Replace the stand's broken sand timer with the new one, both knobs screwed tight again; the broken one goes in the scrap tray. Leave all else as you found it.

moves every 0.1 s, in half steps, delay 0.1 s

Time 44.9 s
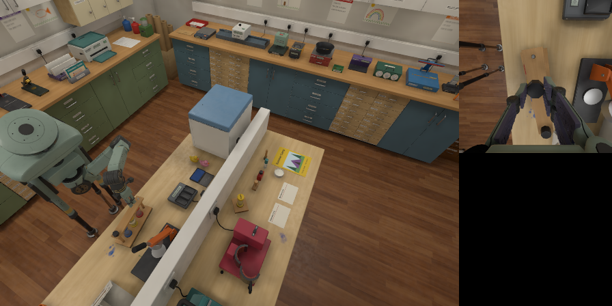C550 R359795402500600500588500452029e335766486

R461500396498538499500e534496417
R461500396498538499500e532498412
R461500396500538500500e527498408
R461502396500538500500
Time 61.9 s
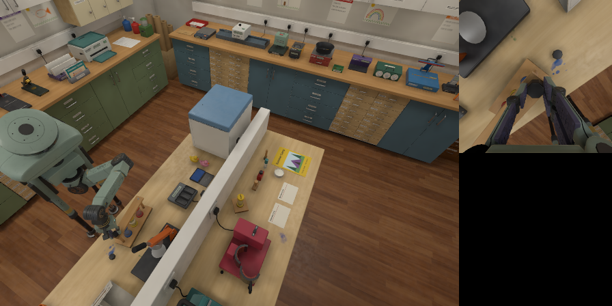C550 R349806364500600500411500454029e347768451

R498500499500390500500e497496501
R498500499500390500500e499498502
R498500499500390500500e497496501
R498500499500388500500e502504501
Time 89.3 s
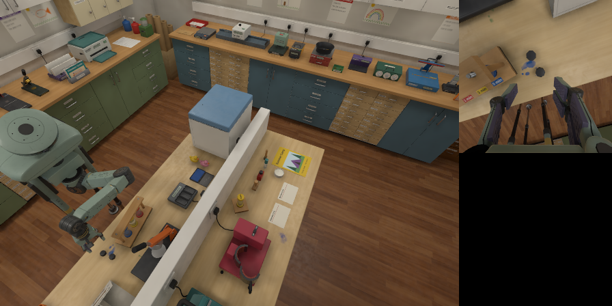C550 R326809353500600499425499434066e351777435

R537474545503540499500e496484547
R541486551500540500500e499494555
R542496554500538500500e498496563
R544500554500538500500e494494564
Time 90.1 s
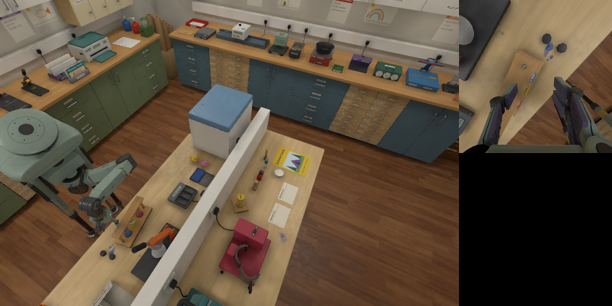C550 R343803374500600500401500486066e350774458

R544500554500538500500e483494558
R542500554500536500500e482492551
R541500551500536500500e486500544
R529500536500528500500e492504529
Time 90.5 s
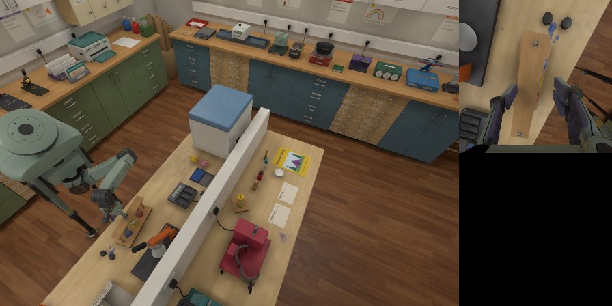C550 R352803385500600499401500515066e347774470

R519500524502518501500e493500519
R509500512
R503500503501502498500
hold
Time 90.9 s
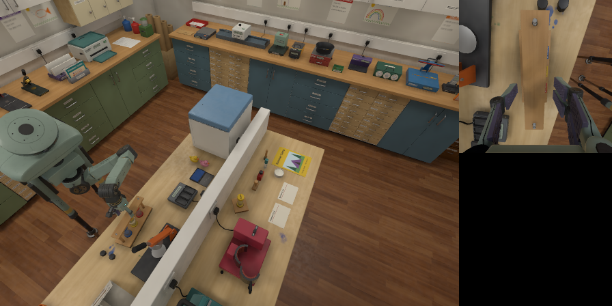C550 R357803391499600500404499529066e345775474

hold
R500504500500500500496
R500510500
R500518500
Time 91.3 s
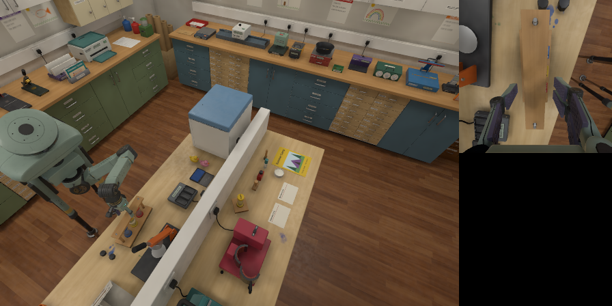C550 R357803391500600500404500529065e345775474

R500524500
R500528500
R500524500
R500516500
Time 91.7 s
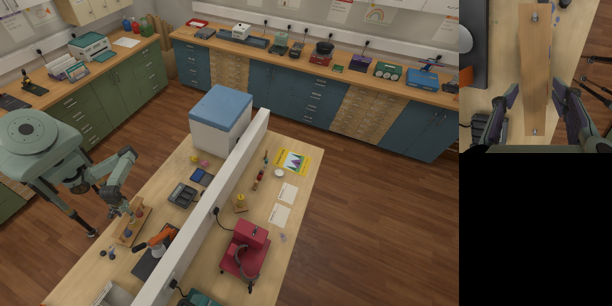C550 R357808391500600500404500529062e346777475

R500510500
R500506500
hold
hold
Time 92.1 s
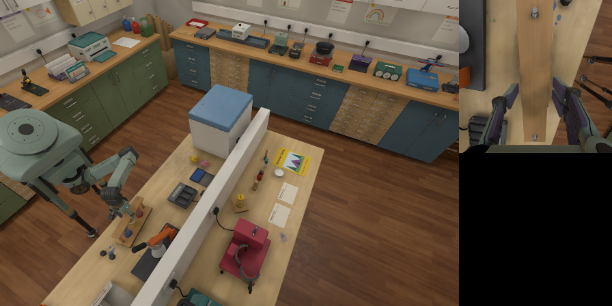C550 R357810391500600500404500529062e346778476

R500500500500500500472
hold
hold
hold
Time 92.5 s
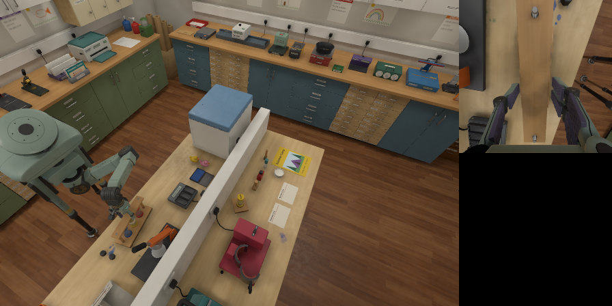C550 R357811391500600500404500529056e346778476

hold
hold
hold
hold
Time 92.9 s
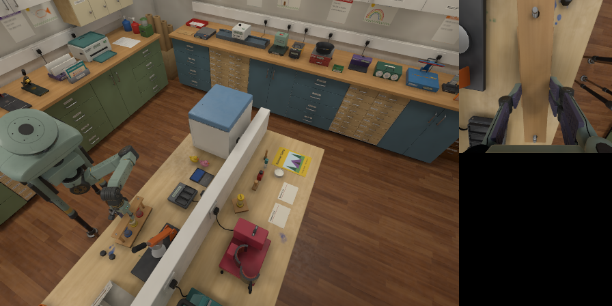C550 R357811391500600500404500529047e346778476

hold
hold
R500496500
R500490500
R500480500
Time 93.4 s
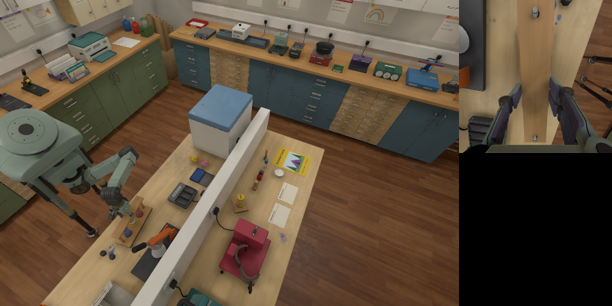C550 R357810391500600500404500529047e346778476

R500472500
R501464503
R504456508499500496500
R512454526495500490500
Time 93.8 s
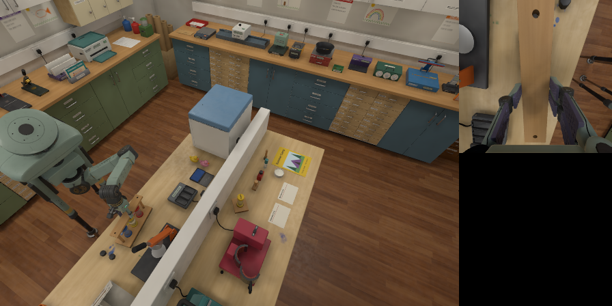C550 R357805391500600500404500529047e345776475

R521456548493500485500
R532470575493500483500
R541486593495500483500e447494587
R544496601499498485500e439496591
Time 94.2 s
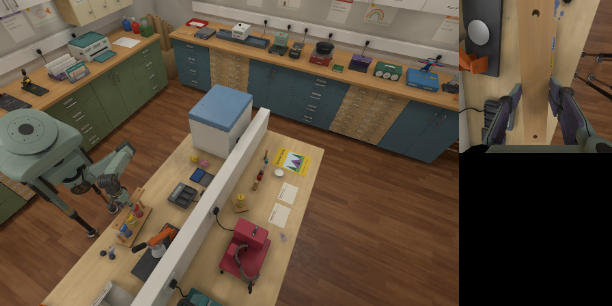C550 R361797401510599496405511529047e341774484

R545498606502498484500e442506583
R545500604503500486500e437498573
R545500606505500491500e438498565
R543500605506498496500e454510549
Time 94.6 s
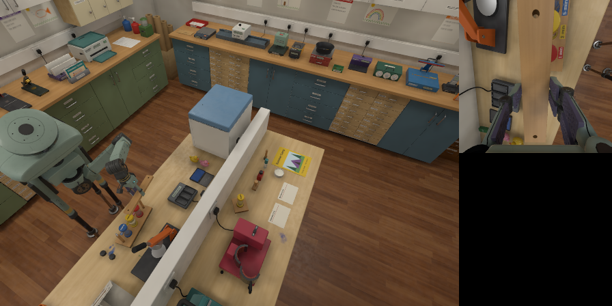C550 R371796422521598495407521529047e328774502

R543506603507498498500e463518542
R540524595506498502500e457502536
R535542585507500505500e461504532
R527568567505500508500
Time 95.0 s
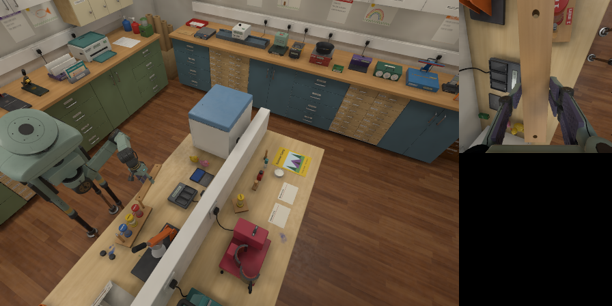C550 R380799444522598499407521529047e318776511

R519590547502500513500
R511604528500500517500e499534515
R505608517500500519500e499520508
R501604509500500517500e504524506
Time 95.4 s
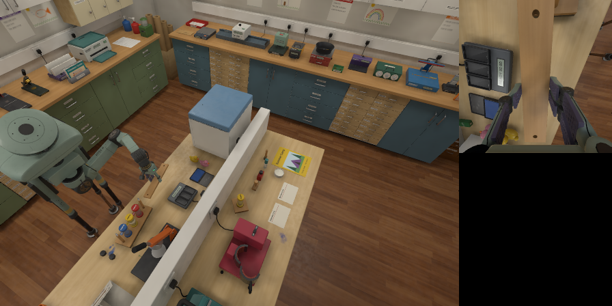C550 R384816455513599501405512529047e316783516

R500596506498500516500
R499580502498500512500
R500558500498500506500
R500532500499500502500
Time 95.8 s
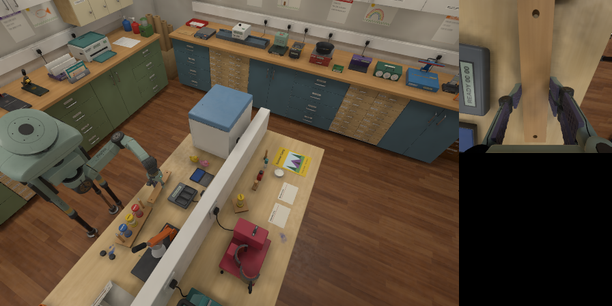C550 R384837456501600500404501529047e318789517

R500514500
R500506500
hold
hold
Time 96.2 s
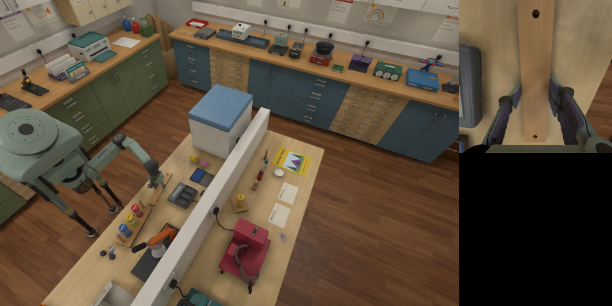C550 R384841456500600500404500529047e318792517

R500500500500500500515
hold
hold
hold
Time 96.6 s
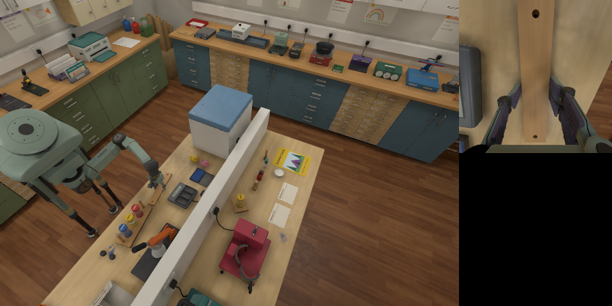C550 R384841456500600500404500529053e318792517

hold
hold
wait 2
R500492500
R498480499499498502497
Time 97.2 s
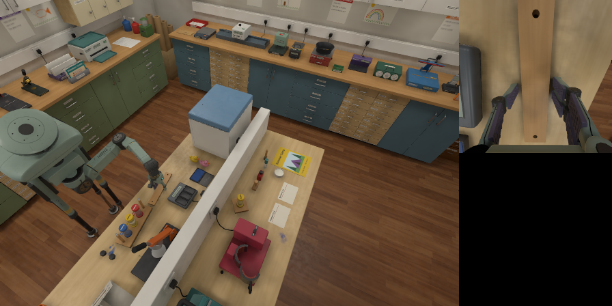C550 R384841456500600500404500529062e318792517

R498454495495494502500
R494432487490492503500
R488412474484488503500
R481408459479484505500
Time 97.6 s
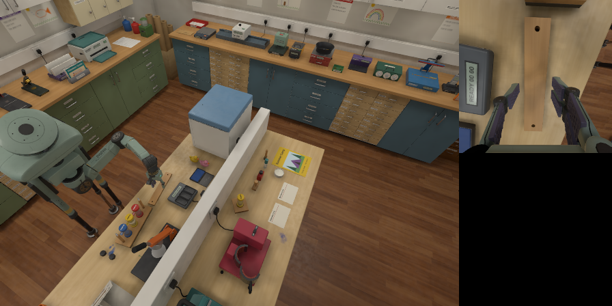C550 R383830454499600495403500525059e318788516

R472418441479482505500
R466428424477482504500
R460442411477482504500
R456454405478482503500
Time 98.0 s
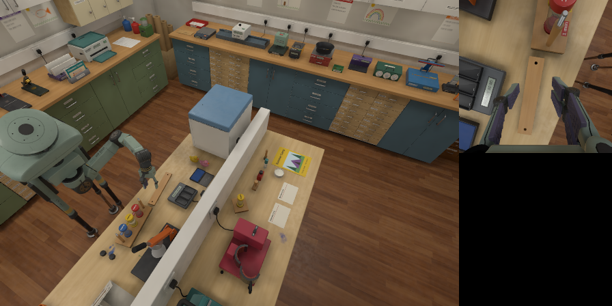C550 R377813441498598479401500512059e318783515

R453466400476482502500
R451474399474482501500
R452482398474482501500e505494493
R451488395477482500500
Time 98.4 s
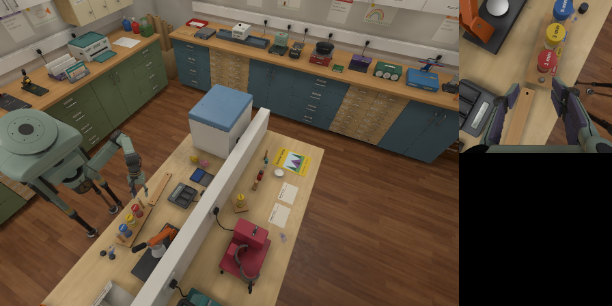C550 R367806420501593463400500499059e319781513

R453492400477482498500
R457494408477484498500
R469498433484488498500
R480500456487492500500
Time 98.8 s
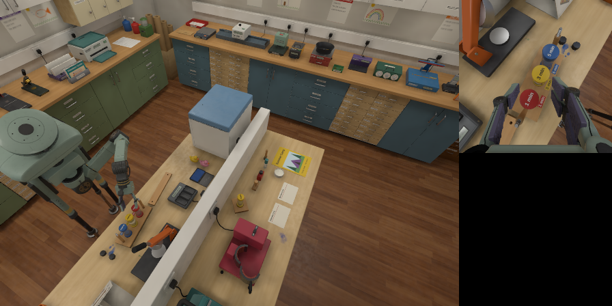C550 R358805400507586450401500486059e320779511

R490500480
hold
hold
R499506496500500500495
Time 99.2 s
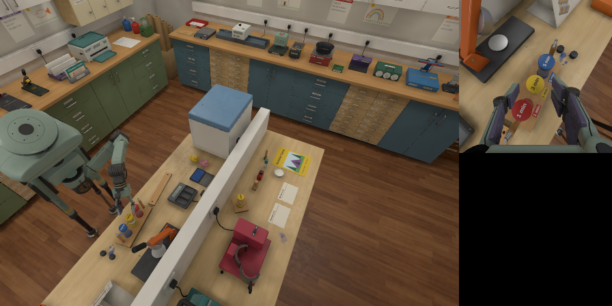C550 R356804396508584447401500484059e321778510

R502512490
R502524482
R504534478
R502538482
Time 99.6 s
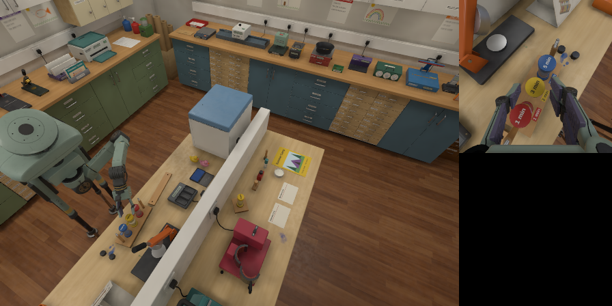C550 R357808394508584447401500484054e322778509

R503536486
R502532494
R501526498
R500518500
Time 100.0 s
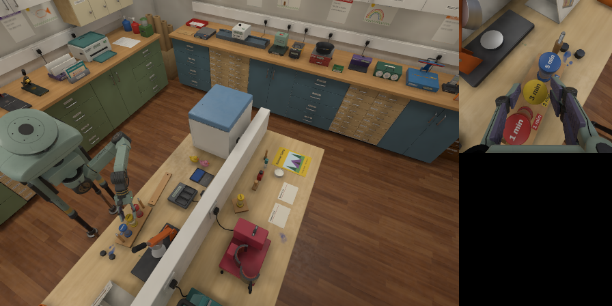C550 R357815391508584447401500484054e324780508

R500510500
R500506500
hold
hold
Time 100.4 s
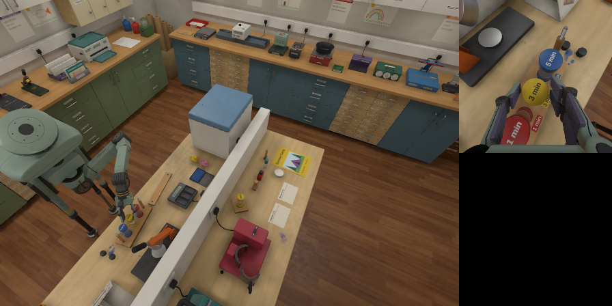C550 R357818391508584447401500484054e325781508

R500500500500500500482
hold
hold
hold
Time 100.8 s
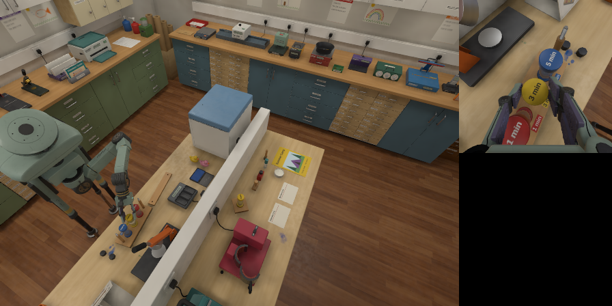C550 R357818391509584447401500484044e325781509

hold
hold
hold
R500500500500500500490
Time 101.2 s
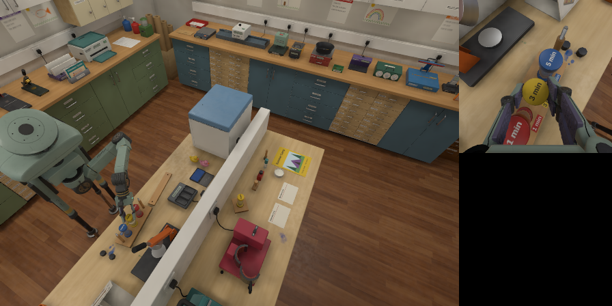C550 R357818391508584447401500484042e325781509

hold
hold
hold
hold
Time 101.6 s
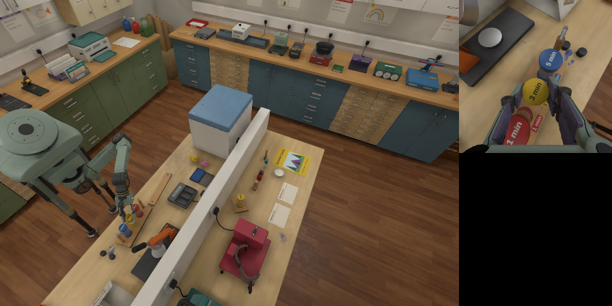C550 R357818391508584447401500484042e325781509

R500494500
R500486500
R500468500
R500448500
R499424497500502500500
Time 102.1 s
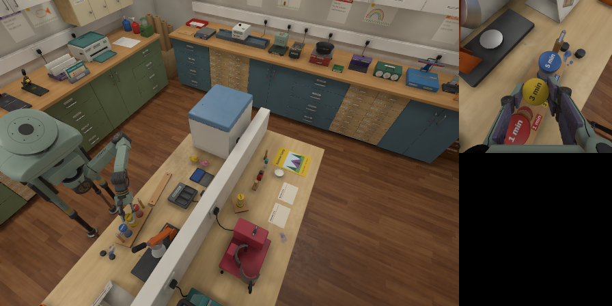C550 R357814391509584447401500484042e324780508

R496406494
R491394488500502500500e518476468
R487396478500502500500e537490458
R478418460500502500500e546492444
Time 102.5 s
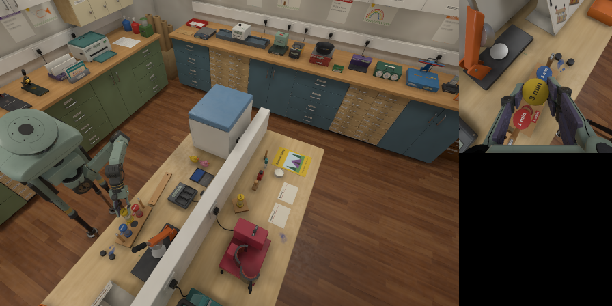C550 R356795390508584447401500485042e326774504

R465438438e552492432
R451468418500502500500e556498422
R444488407e555498413
R442498402e553502406
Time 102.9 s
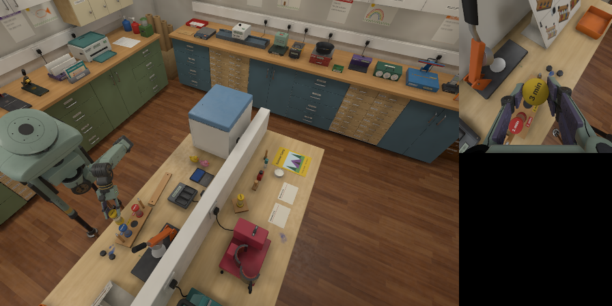C550 R349782378507585447401500486042e336773490

R440500402498502499500e549504399
R440500402e541502394
R443500405498502499500e533504391
R441500404e522498391
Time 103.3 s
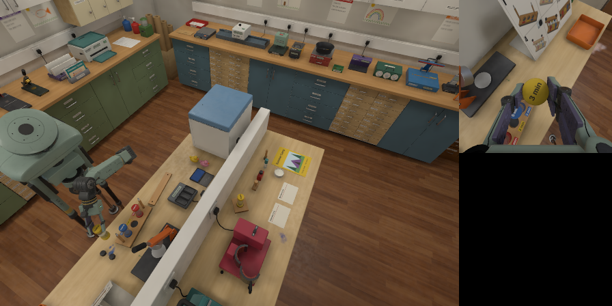C550 R337782358507585447401500487042e346772469

R440500402498502499500e515500382
R441500404e508506377
R441500404500502500500e501506381
R441500404e492506382
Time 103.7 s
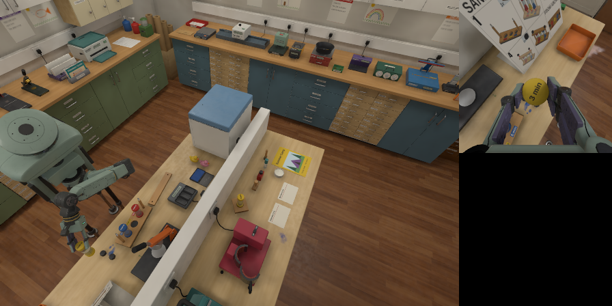C550 R324782337506585447401500488042e350773443

R440500402498502499500e481506382
R441500404498502499500e471496398
R442498402498502499500e464500395
R440498402498502499500e458506393
